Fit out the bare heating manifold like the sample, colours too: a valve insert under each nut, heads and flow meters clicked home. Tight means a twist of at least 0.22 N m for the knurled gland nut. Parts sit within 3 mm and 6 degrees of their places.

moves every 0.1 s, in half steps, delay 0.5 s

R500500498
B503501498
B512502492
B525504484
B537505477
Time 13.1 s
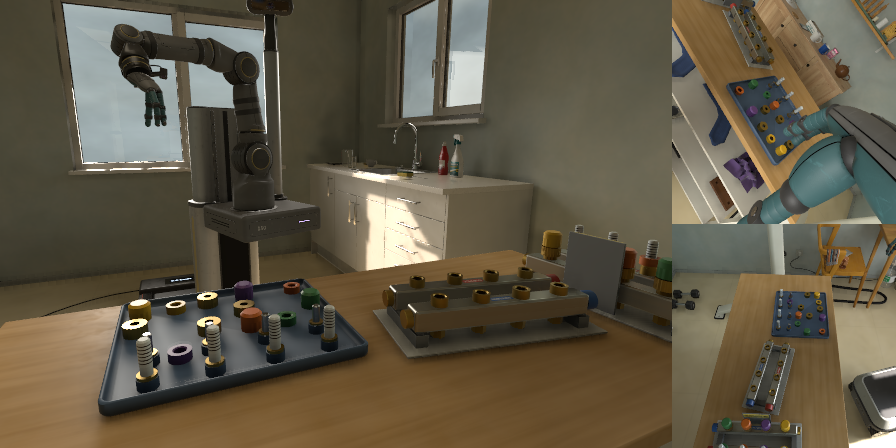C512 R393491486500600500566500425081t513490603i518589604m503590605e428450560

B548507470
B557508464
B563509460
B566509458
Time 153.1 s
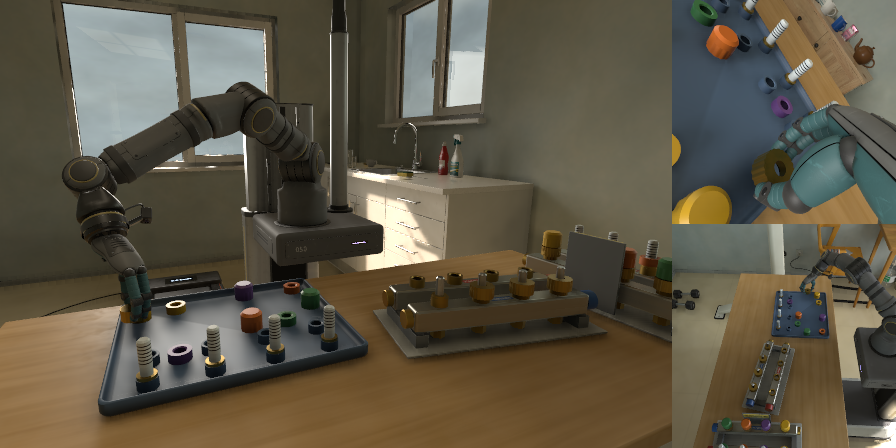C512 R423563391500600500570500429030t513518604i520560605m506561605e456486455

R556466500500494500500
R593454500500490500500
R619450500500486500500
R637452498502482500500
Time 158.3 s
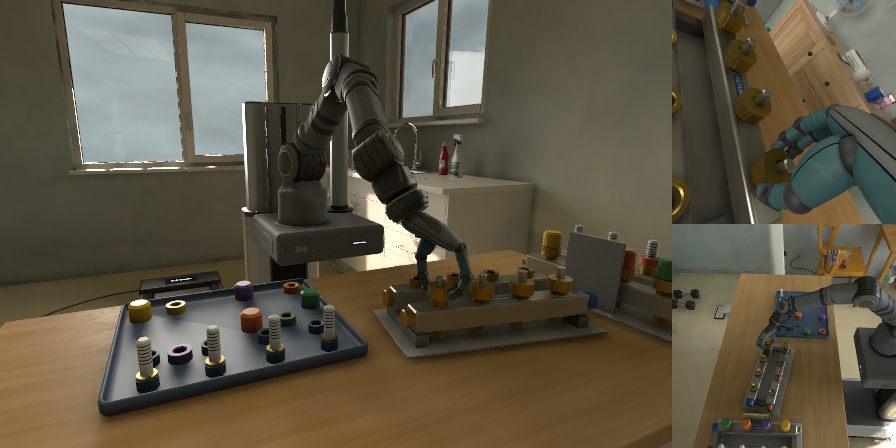C512 R539554390500600500577500436029t512518604i520559605m505561605e504470471

R498502500
hold
R498500500t501508499i499496500m500495499
R498498498t500499500i500499500m500499500
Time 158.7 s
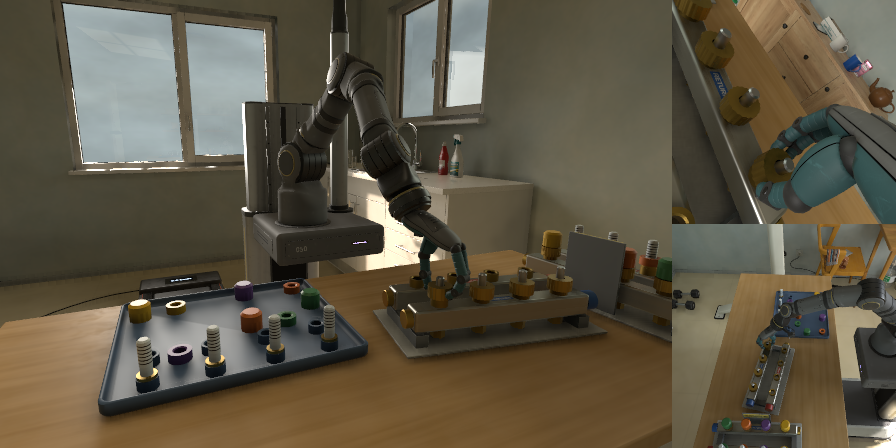C512 R539554390500600500564500423029t513518604i521560605m505561606e507469475

R496496498502498500500i500501500m500501500
R494496499502492502500t500498500i500502500m500501500
R492496501502486502500t500498500i500502500m500502500
R490496501502482504500t500497500i500502500m500502500
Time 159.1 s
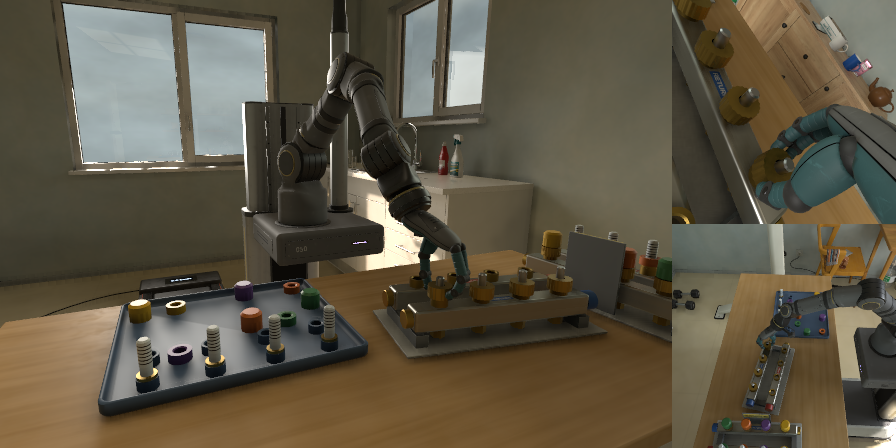C512 R539554390500600500564500423029t513518604i521560606m505561606e507469475

R490498501502482504500t500492500i499508499m500508499
R490498501504482504500t500488500i499515499m500514499
R488498501504482504500t500484500i499521498m500519498
R486498505504482504500t500486500i499516499m500513499
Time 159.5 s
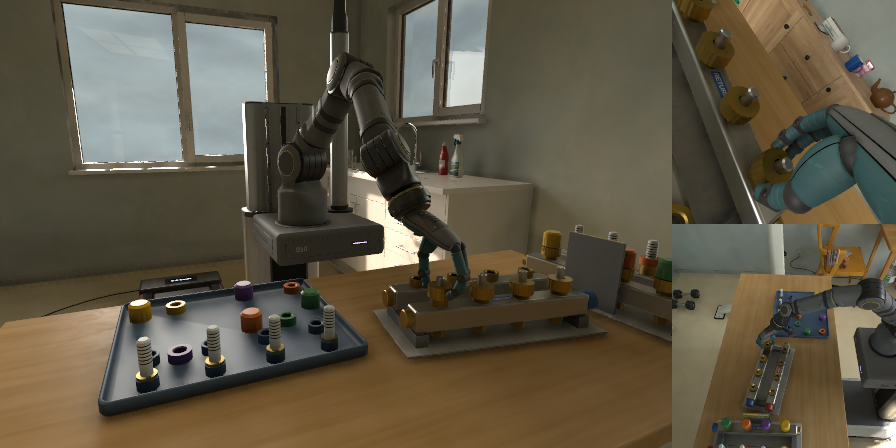C512 R538554390500600501567501425034t512516605i521563606m505563606e506469474

R476498505502484502500i499506500m500507500
R462498498m500501501
R448498499
R441500512e481486506
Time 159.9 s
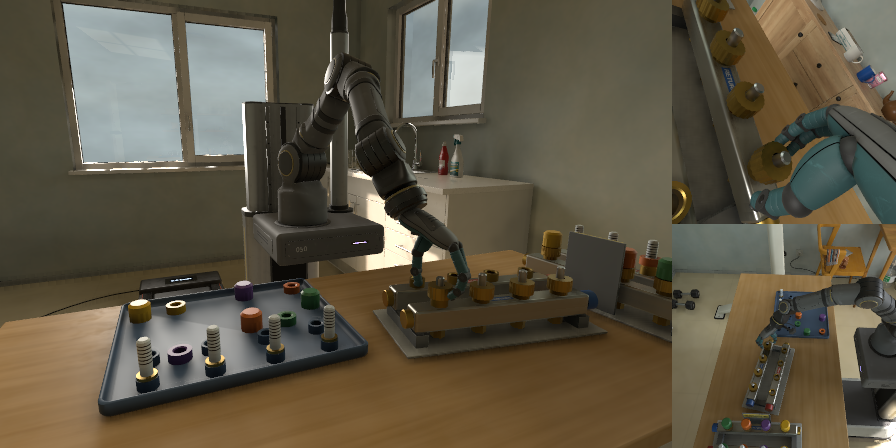C512 R537553390497600502574504433059t512505605i521577605m505576605e505469473

R449500532
R467500548i501493502
R492500557i502489503
R518500558i505489503
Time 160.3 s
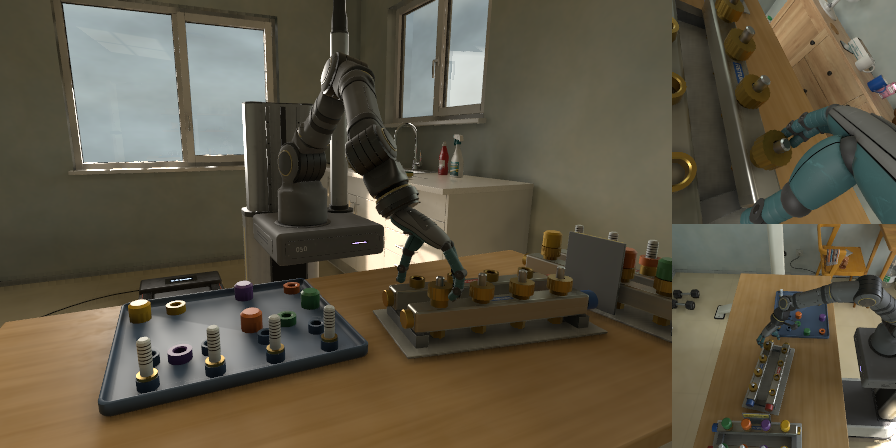C512 R532553390496600503578505438075t512496605i520585605m505583605e502469472

R540502552i507492502
R554504535i507499501
R557504510i502502500
R557506484502496502500i500504499m502511499
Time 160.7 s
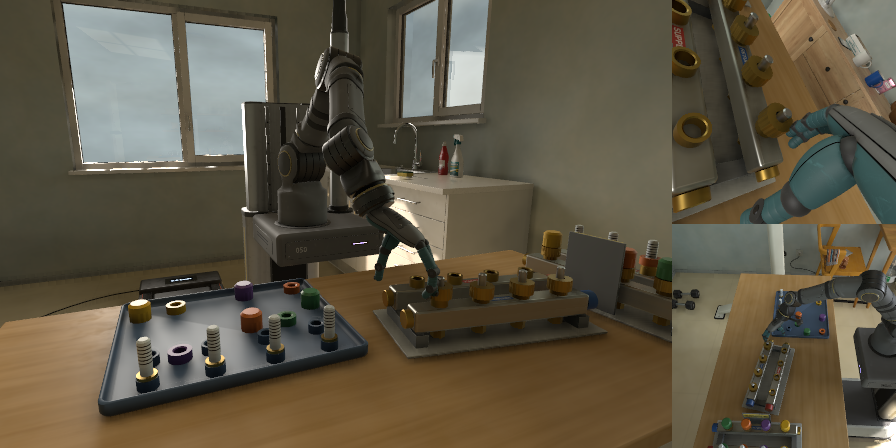C512 R525553394496600503577505437077t512496605i514588604m505583606e500466474

R540508462i499504499m503517499
R515508448i499503499m502523500
R486508439m501528500
R464506441m498519498
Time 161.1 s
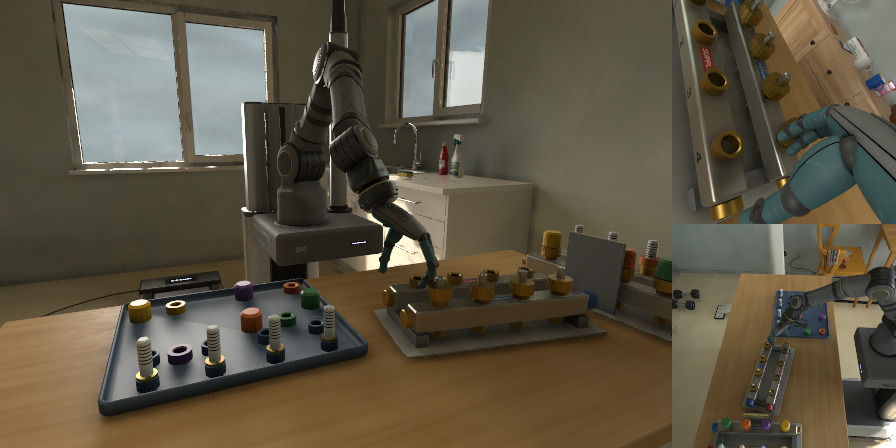C512 R530553401497600502577504437065t512496605i521578606m504570605e500462479

R454502463m497507498
R448500485m497495501
R449500509i497493502m497489502
R459500534i497489503
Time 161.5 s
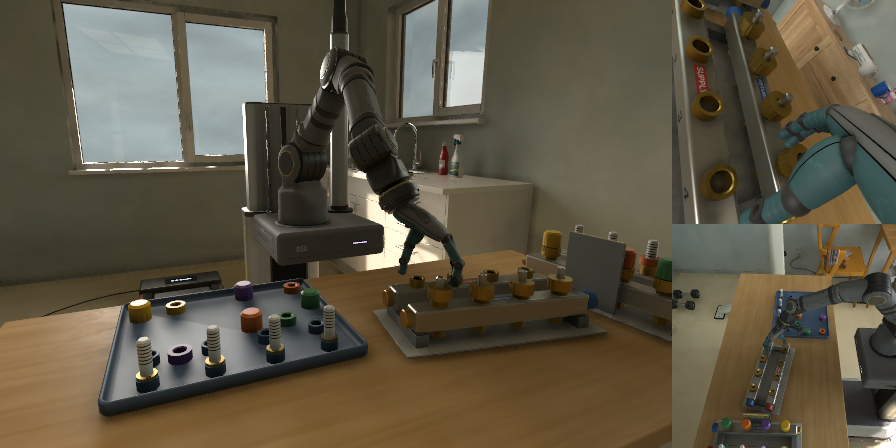C512 R536553397496600503579505439075t512496605i521582605m510584605e503465477

R481500550i500485504
R508500557i503485504m500497500
R532500551i505490502m501499500
R546502539
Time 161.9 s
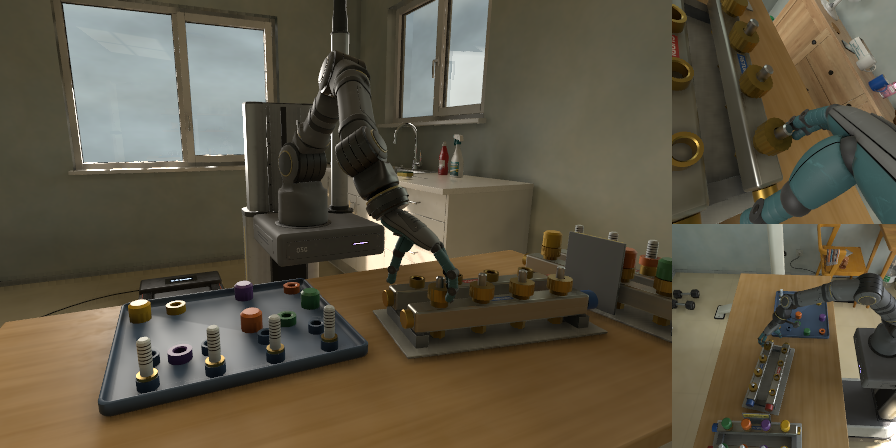C512 R529554391496600503579505438081t512496605i521592602m506592604e502468472

R555502522i502503500m502502500e522502514
R560504500i501506499m502508500e532514499
R552506474m503514500
R527508453i500504499m503521500
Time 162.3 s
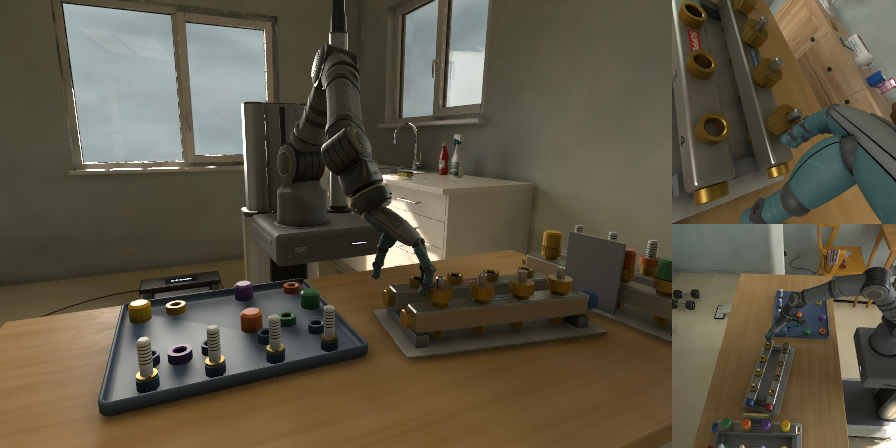C512 R526554398496600503577505437070t512496605i518577606m503581605e499463477

R502508439m502527500
R475510436m499526499
R459504452m496512498
R449498477m497499500
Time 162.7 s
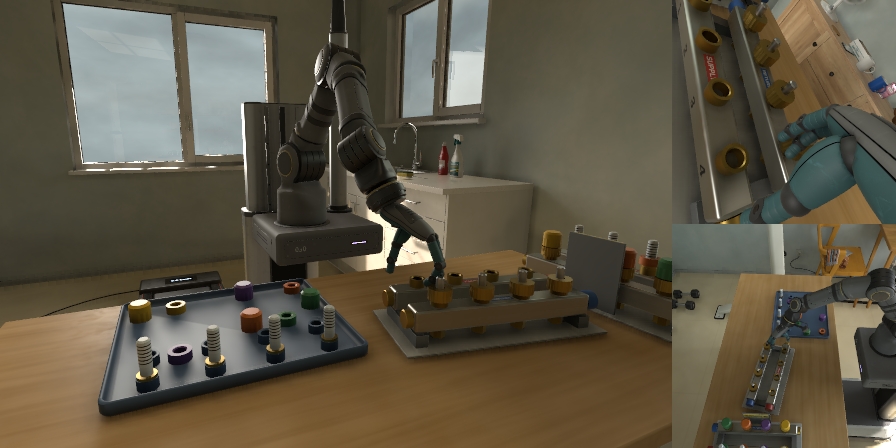C512 R532553401496600503578504438064t512496605i520580606m505566604e500463479

R447498497i498496501m498491501
R450500523i498492503m499489502
R460500538i499487504
R466500540i501485504
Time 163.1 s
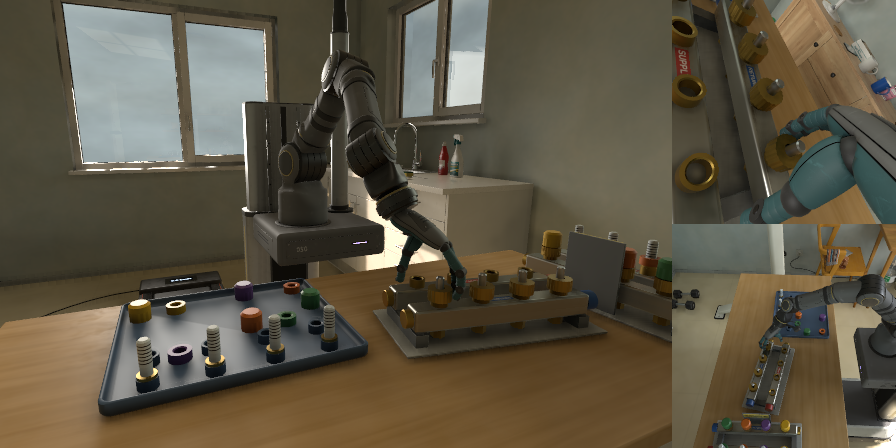C512 R534554393496600503579505439080t512496605i521585605m508592604e504468474

R478500518i502487503
R488500483i503493501m500499500
R506500457i502502500
R523500447i502505499
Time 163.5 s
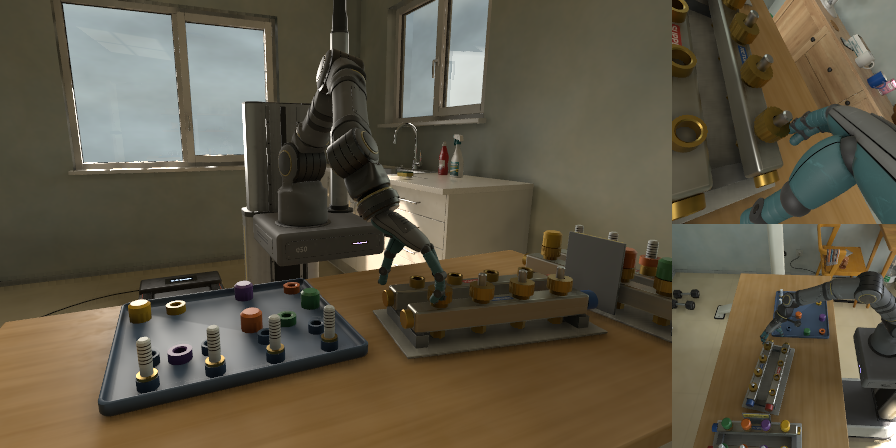C512 R526554392496600503578505437080t512496605i517591603m506585605e501467472

R542500459
R556498476i500503499
R562500497498500496500
R562504516495500492500
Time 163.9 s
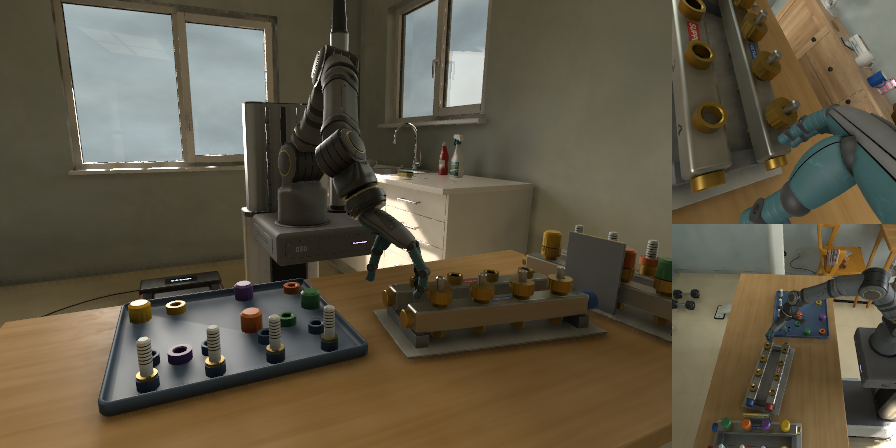C512 R522554394496600503578505438071t512496605i519577607m506583606e498465474

R551506523493500491500e510494517
R532504517e507494513
R515502508
hold
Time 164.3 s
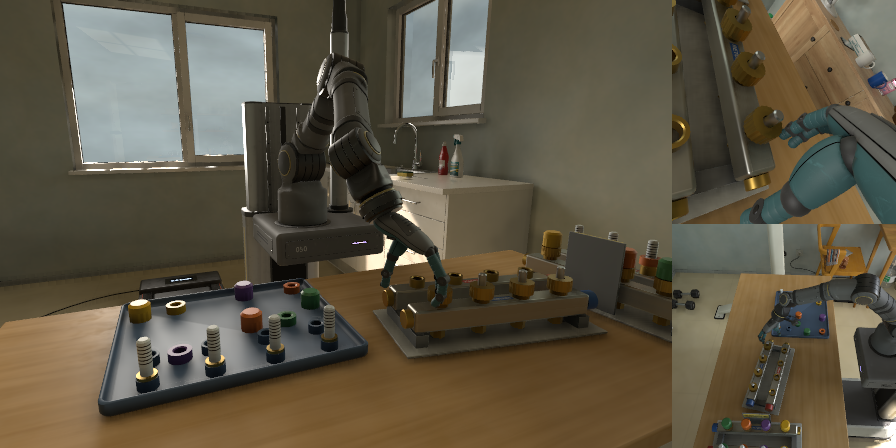C512 R530554388496600503578505438074t512496605i520582605m506583606e502470470

hold
hold
R500500498500462500500t500502500i500497500m500498500
R502500496500422500500t500504500i500495500m500496500
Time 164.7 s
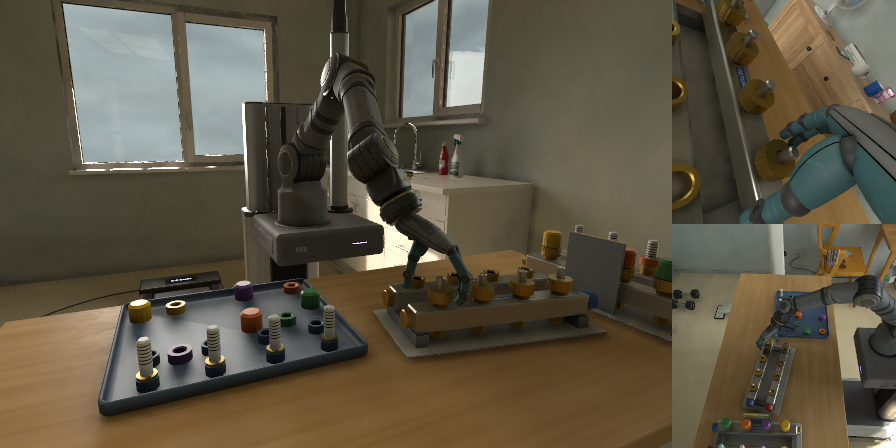C512 R537555391500600500579500438074t512496605i520582605m506583606e503470472

R503500494500390500500t500504500m500496500
R505500493500378498500t500504500i500496500m500495500
R506500495500376498500t500504500i500495500m500495500
R504500496500382498500t500504500m500495500
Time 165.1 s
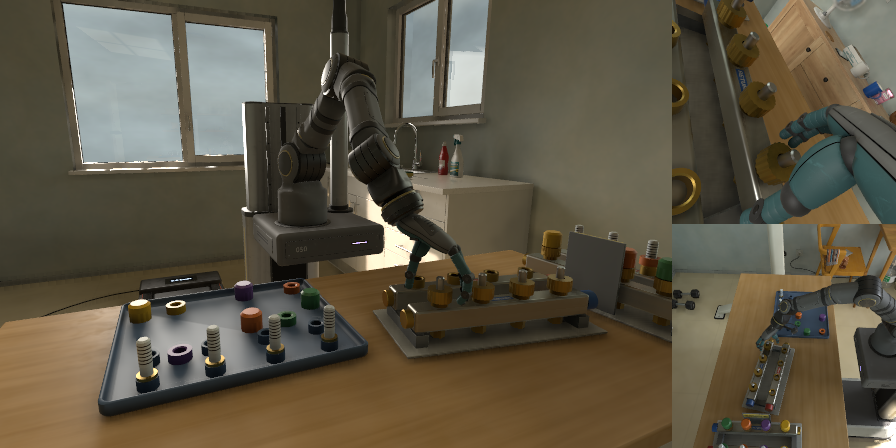C512 R537555391500600500580500441073t512496605i520582605m506582606e504470471

R500500498502414500500t500504500i500495500m500495500
Rt500504500i500495500m500495500
R498498502500482500500t500504500i500495500m500495500
R500498502t500504500i500495500m500495500
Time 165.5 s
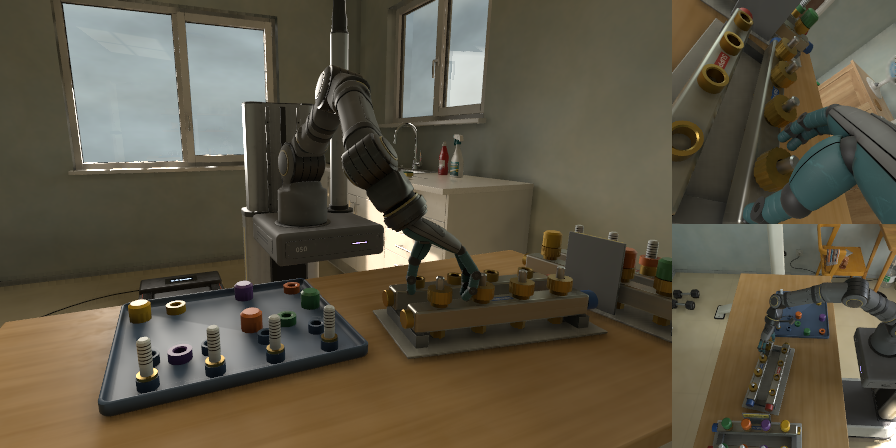C512 R538555390500600500600500491064t513501605i520577605m505578606e501477463

Rt500504500i500495500m500495500
Rt500504500i500495500m500495500
Rt500504500i500495500m500494500
Rt500504500i500495500m500494500
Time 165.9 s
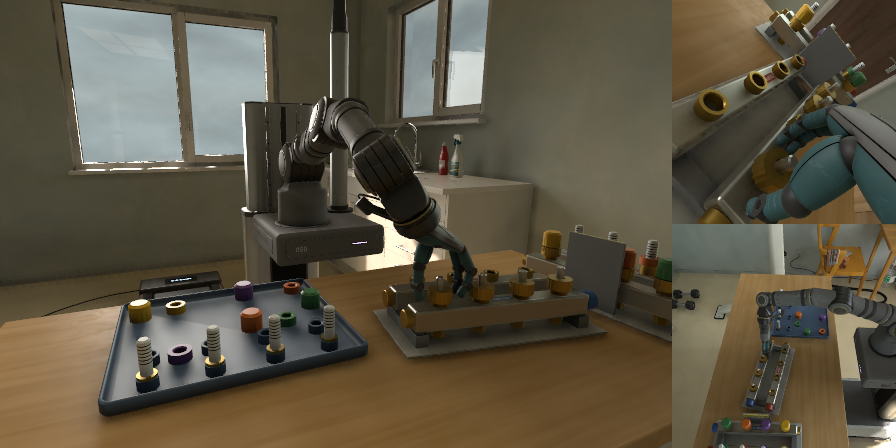C512 R539556390500600500593500537052t513506605i520570605m505571606e498494452

Rt500504500i500495500m500494500
Rt500504500i500495500m500494500
Rt500505500i500495500m500494500
R498498498500504500500t500505500i500499500m500500499
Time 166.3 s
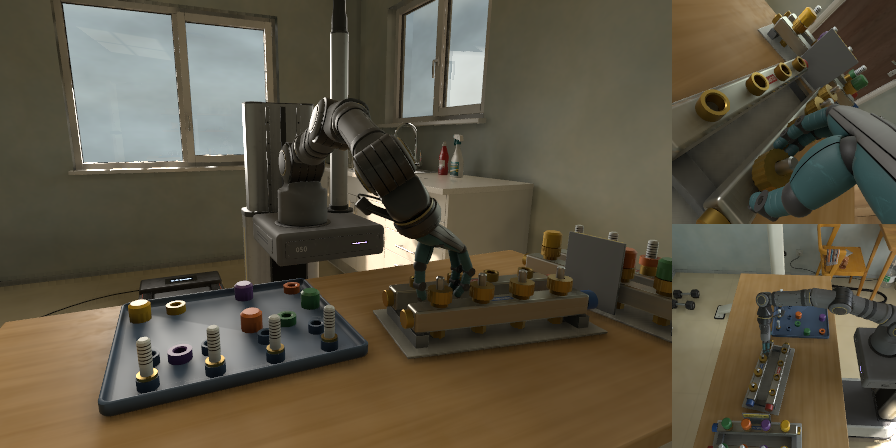C512 R539556390500600500593500537043t513510605i520565605m505566606e498493452

R498498498500524500500t500501500i500499500m500498499
R498500498500548500500t501511498i499494498m500493497e511444531
R500500500500580500500t502519495i499488497m499488496
R500500500500604500500t503526493i498486496m499485495
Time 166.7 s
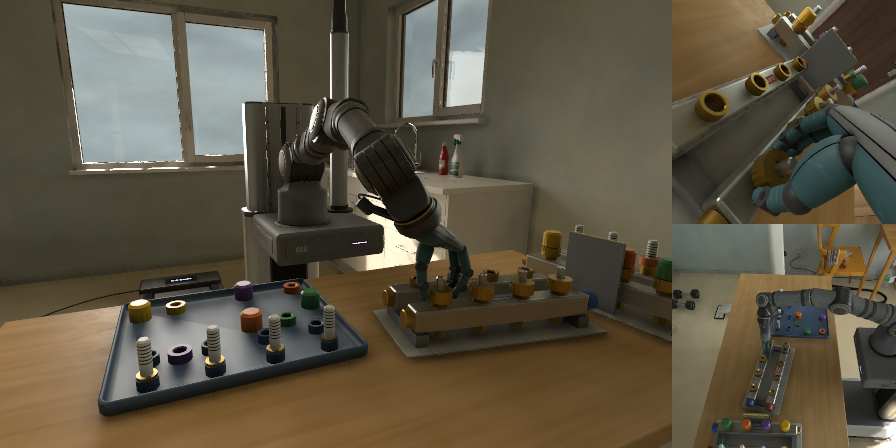C512 R539556390500600500593500537033t513514605i520559606m505560606e499493452

R498498500500620500500t502518496i499490498m499490497
R498498500500624500500i499492498m500491497
R496498498500626500500e532436579
R496500498500628500500t502519495i499492498
